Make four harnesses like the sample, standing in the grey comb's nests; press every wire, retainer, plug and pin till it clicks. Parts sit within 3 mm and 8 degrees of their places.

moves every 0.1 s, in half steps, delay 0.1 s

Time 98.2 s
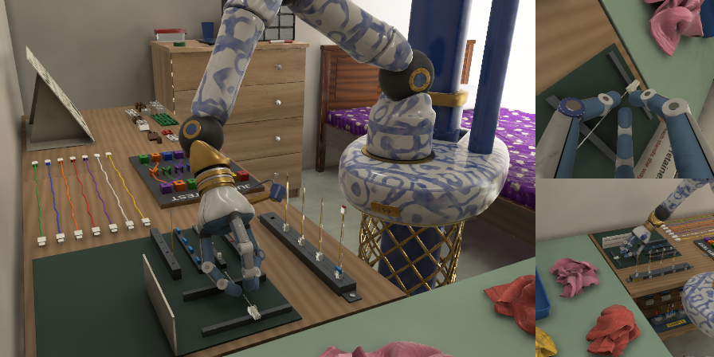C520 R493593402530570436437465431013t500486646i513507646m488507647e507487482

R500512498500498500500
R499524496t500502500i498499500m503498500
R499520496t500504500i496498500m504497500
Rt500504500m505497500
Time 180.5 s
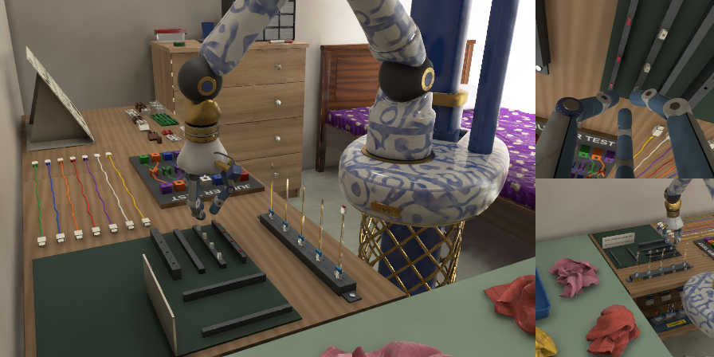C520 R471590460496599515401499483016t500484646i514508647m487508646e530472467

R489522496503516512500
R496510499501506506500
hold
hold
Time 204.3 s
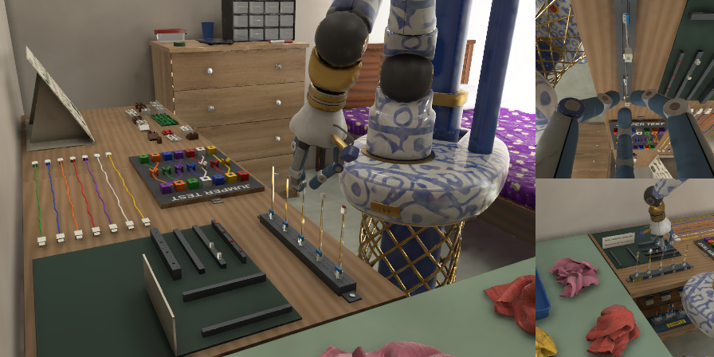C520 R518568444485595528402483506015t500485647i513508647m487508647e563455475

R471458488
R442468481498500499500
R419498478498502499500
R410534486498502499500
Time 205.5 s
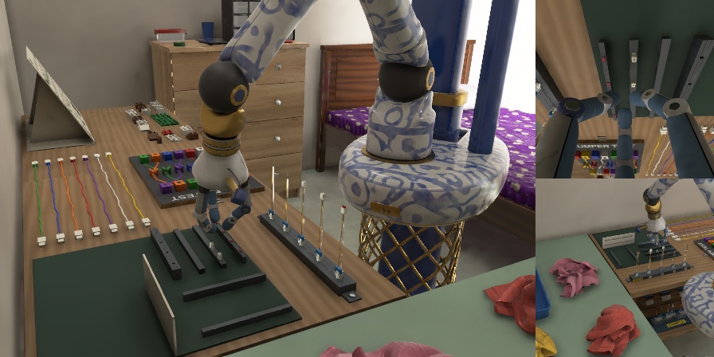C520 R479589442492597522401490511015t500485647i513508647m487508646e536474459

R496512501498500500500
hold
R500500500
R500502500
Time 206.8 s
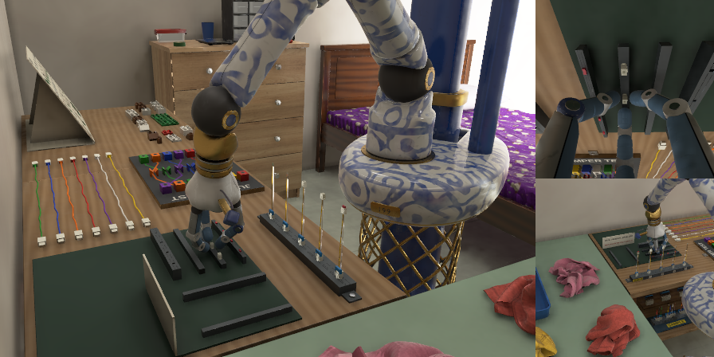C520 R477596442492597521401489510014t500486647i513508647m487508647e532478457

Rt500505500i495497500m505498500
Rt500501500i499499499m505498500
Rm505498500
Rt500504498i496496497m502499498
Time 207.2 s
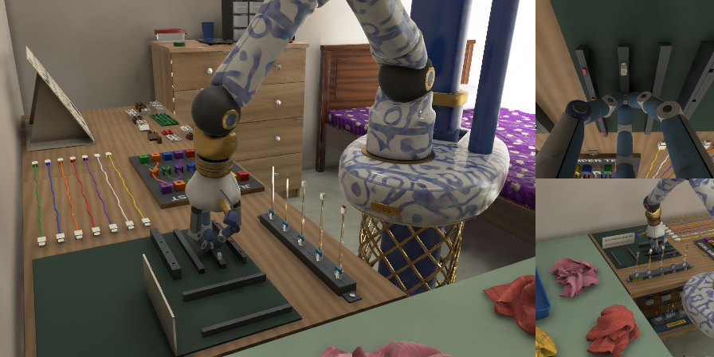C520 R477596442492597521401489510004t500490648i509506648m493505647e532478457

Rt500507497i492495496m504498497
Ri492495497m503498497
hold
Rt500504498i495494497m501499499
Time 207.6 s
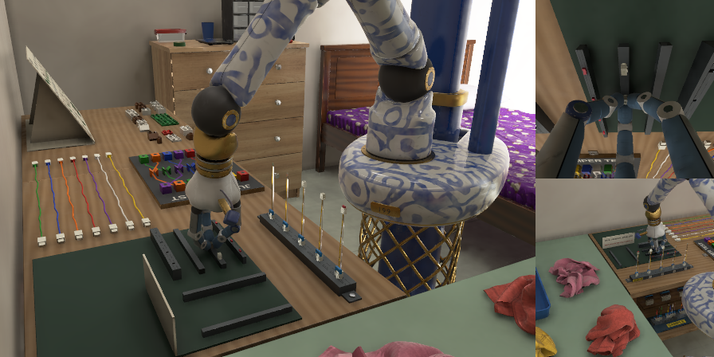C520 R477596442492597521401489510000t500491647i507506647m495503645e532478457

hold
R500496500
R500492500
R500488500
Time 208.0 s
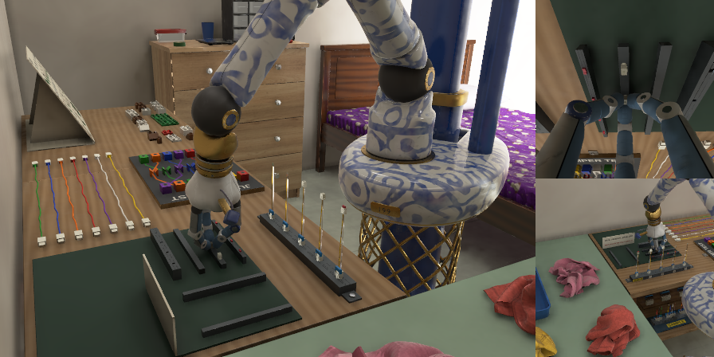C520 R477596442492597521401489510001t500491647i507506647m495503645e532478457

R500486500
R500488500
hold
hold
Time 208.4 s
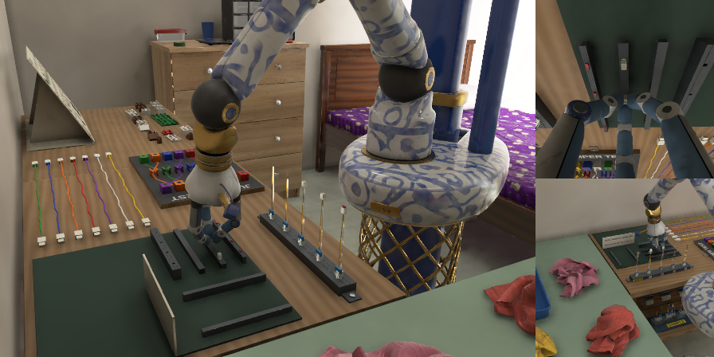C520 R477594442492597521401489510001t500491647i507506647m495503645e533477457

hold
R516472509498498500500
R533446519495496497500
R552430529493494496500
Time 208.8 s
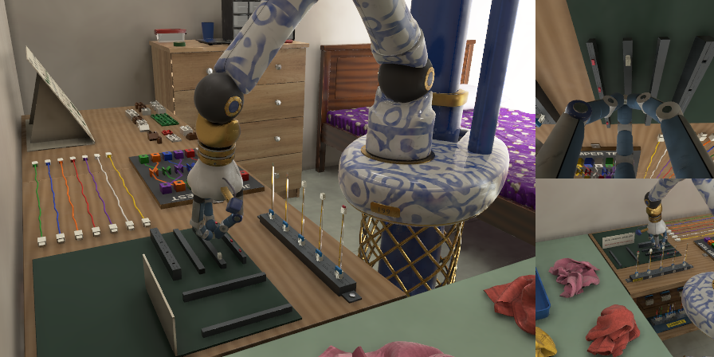C520 R479590443491598520401489509001t500491647i507506647m495503645e535475459

R560428535490492494500
R566428538490492492500t500505498i495493497m501500500
R568428537490492492500t500506497i495492496
R568432536490494492500m502500499
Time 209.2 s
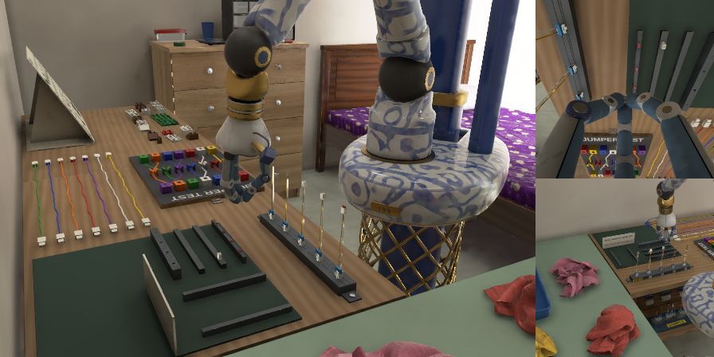C520 R492575450494599512400494504001t500491647i507506648m495503646e545461472

R567440534492494494500
R560466527495496495500
R552492519497496497500
R531504509
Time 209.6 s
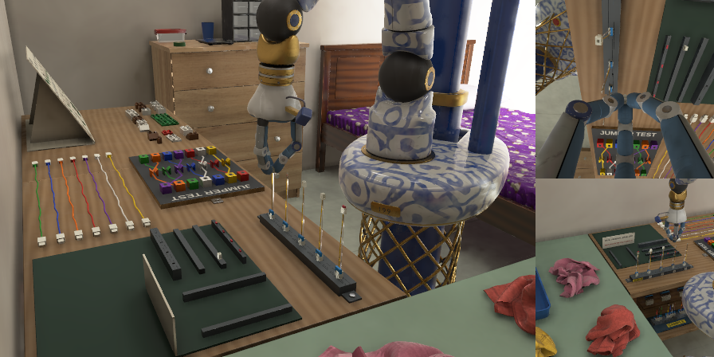C520 R505565456496600506400496501000t500491647i508506648m495504645e558452488

R511502504501500498500
hold
hold
R505500505495502497500
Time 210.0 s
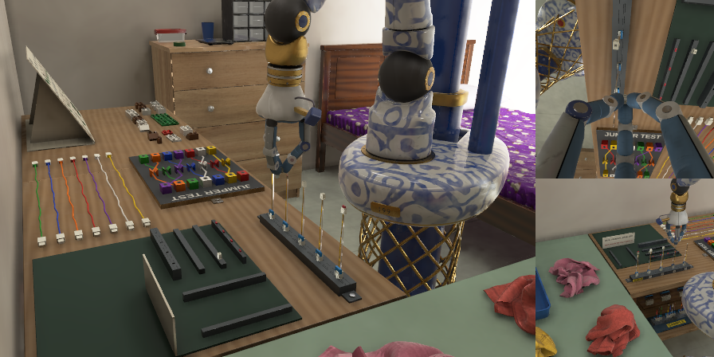C520 R508566456497600506400497500000t500491647i508506648m495504645e559452489

R510500508491506496500
R512500509489508496500i494493496m501499500
R512502507489506496500
R508502506
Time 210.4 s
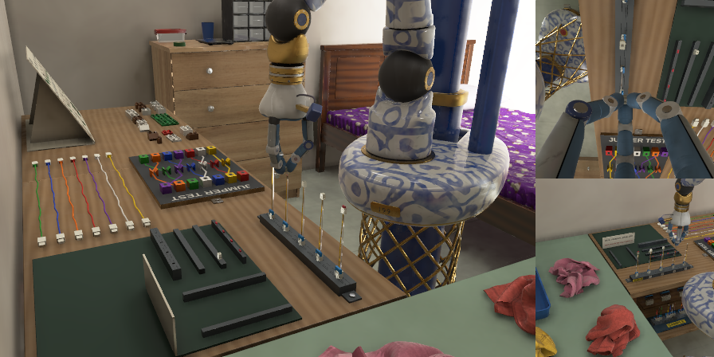C520 R510566457500600500400500504001t500491647i508506648m495504646e561451492

hold
R500504500
R500508500
hold
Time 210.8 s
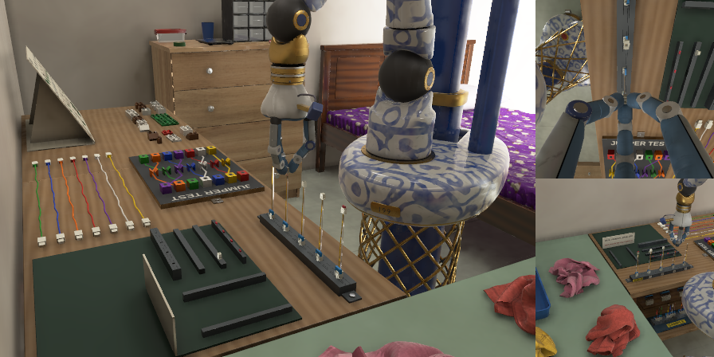C520 R510567458500600498400501505000t500491647i508506648m495503646e561451493

R500502500
hold
hold
R500502500502500501500
R500504500505500503500
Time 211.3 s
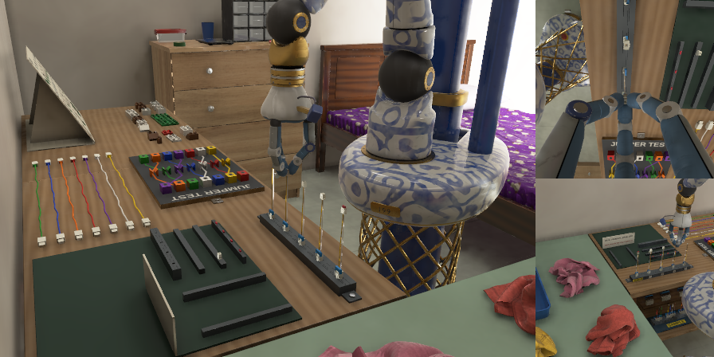C520 R510567458500600498400500505000t500491647i508506648m495503646e561451492

R501506498507500503500
R501506498507500503500
R500504500505500503500
R500502500
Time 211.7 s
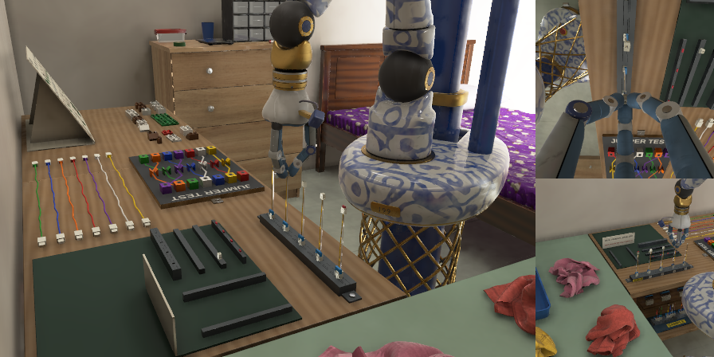C520 R510569458498600503400498505000t500491647i508506648m495503646e560451491

hold
hold
R502500500509500504500
R501500498518500508500
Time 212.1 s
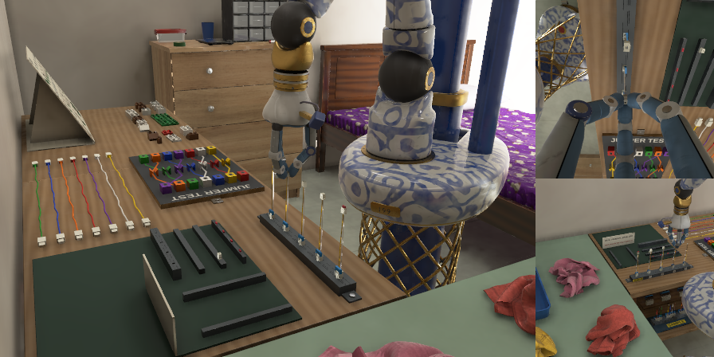C520 R510569458497600504400497505000t500491647i508506648m495503646e560451491

R501502496521500510500
R501502496521500510500i493493495
R501502498514500507500
hold
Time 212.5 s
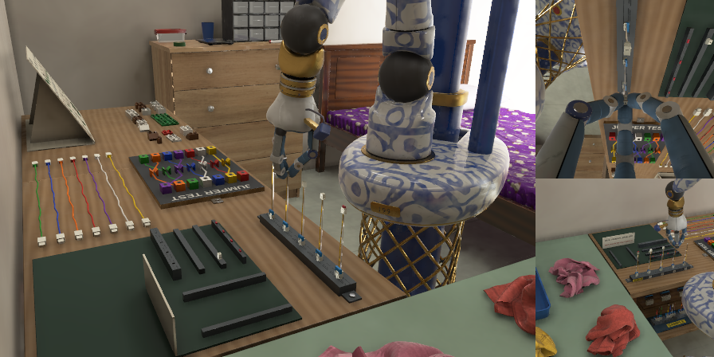C520 R511568458491598518401490504000t500491647i507506647m495504646e560452487

hold
hold
R500502498507500503500
R501502498516500507500
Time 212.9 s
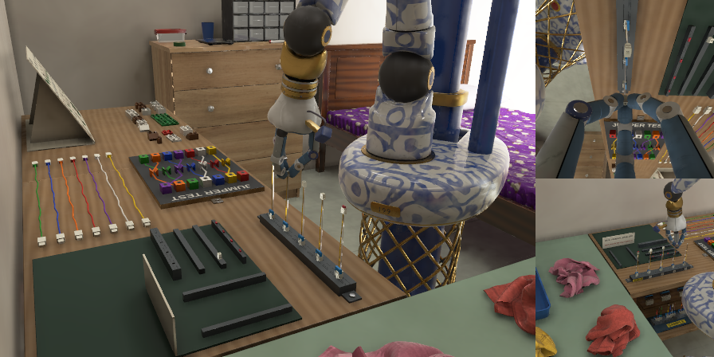C520 R511569458490598520401489504000t500491647i507506647m495504646e560452486

R503502495521500510500
R503504497519500510500
R502504500512500506500
R500502500
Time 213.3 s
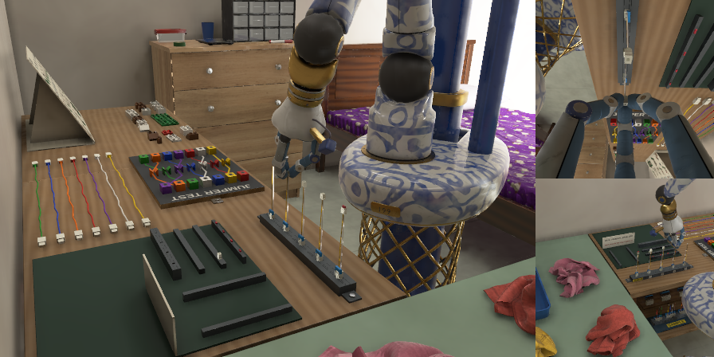C520 R511569457484593532402483502001t500492646i507506647m494504646e560454481

hold
hold
R500504500502500501500
Rt499505498i495492496m503499498
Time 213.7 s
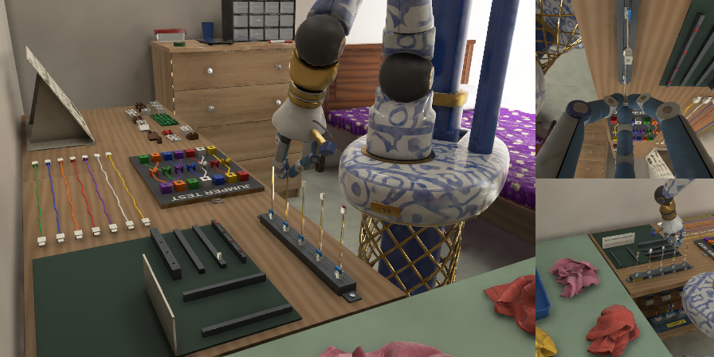C520 R511569457484593533402482502001t500492646i507506647m494504646e560454480

hold
R500502500
hold
hold
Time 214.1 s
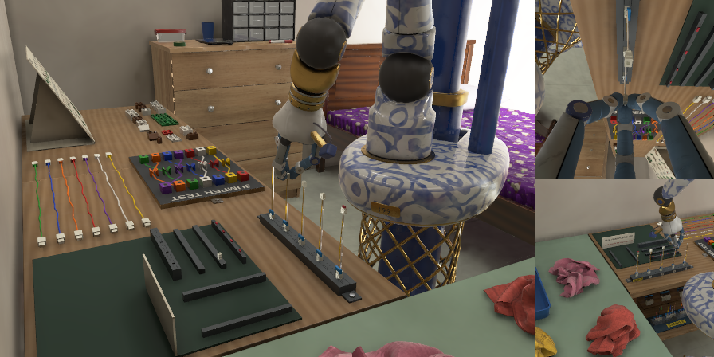C520 R511569457483593534402482502000t500491647i507506647m495503645e560454479

Ri496492497m502499499
hold
R500500500498500499500
R500500500495500497500
